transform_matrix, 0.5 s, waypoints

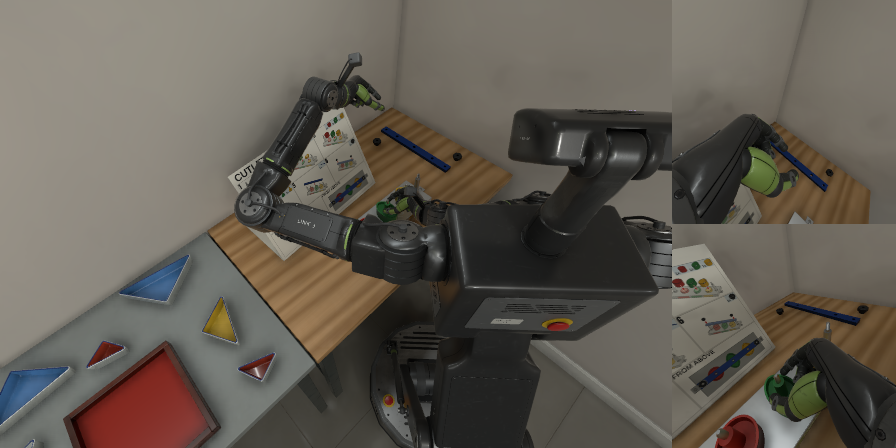R 362 216 73, 21 70 -68, 96 -29 0, 17, tips 16 24 124, 15 70 125, 6 44 72, -10 41 64, -22 40 57. L 523 255 322, 14 -75 -64, -98 -18 -1, 18, tips 15 -24 124, 15 -70 126, 7 -44 74, -10 -40 66, -21 -39 59. Base. Camera -287 291 886, 58 8 -81, 6 -100 -6
right matrix: 0.200 0.956 0.213 0.362 0.653 -0.293 0.698 0.216 0.730 -0.001 -0.683 0.073; gripper: 0.017; thumb: 0.016 0.024 0.124; index: 0.015 0.070 0.125; middle: 0.006 0.044 0.072; ring: -0.010 0.041 0.064; little: -0.022 0.040 0.057
left matrix: 0.110 -0.984 0.140 0.523 -0.634 -0.177 -0.753 0.255 0.766 -0.006 -0.643 0.322; gripper: 0.018; thumb: 0.015 -0.024 0.124; index: 0.015 -0.070 0.126; middle: 0.007 -0.044 0.074; ring: -0.010 -0.040 0.066; little: -0.021 -0.039 0.059
base: 0.000 0.000 0.000

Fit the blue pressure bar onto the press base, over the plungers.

right matrix: 0.190 0.960 0.204 0.379 0.657 -0.279 0.701 0.183 0.730 0.001 -0.684 0.151; thumb: 0.015 0.024 0.124; middle: 0.006 0.044 0.073; ring: -0.010 0.040 0.066; little: -0.021 0.040 0.059
left matrix: 0.110 -0.984 0.140 0.523 -0.634 -0.178 -0.753 0.256 0.765 -0.006 -0.644 0.322; gripper: 0.017; thumb: 0.016 -0.025 0.124; index: 0.016 -0.071 0.126; middle: 0.007 -0.044 0.075; little: -0.022 -0.040 0.059
